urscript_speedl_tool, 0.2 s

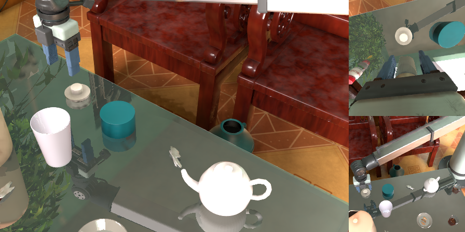R -246 638 846, 0 100 0, 81 0 -58, 62. Camera 1225, 2 69 73, 100 -3 0

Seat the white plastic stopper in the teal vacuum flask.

speedl(in_tool([0.006, -0.015, 0.152, 0.00, 0.00, 0.00]), a=5)
rq_move(87)
